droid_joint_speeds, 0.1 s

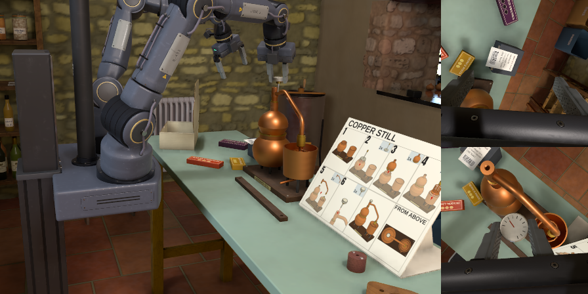R joints -24 30 -4 70 -6 63 154, 576 -53 373, 31 31 -90, 70 -71 0, 36. L joints -3 19 3 78 147 -63 118, 571 297 369, 40 13 -90, 86 27 43, 110. Torso joints 582. Base. Camera -143 -1334 546, 36 89 -27, 93 -37 3

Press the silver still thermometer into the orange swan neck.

[-0.31, 0.41, -0.01, -0.60, -0.05, 0.24, 0.31, 0.99, 0.00, 0.00, 0.00, 0.00, 0.00, 0.00, 0.00, 0.00, 0.000, 0.000, 0.000, 0.00]
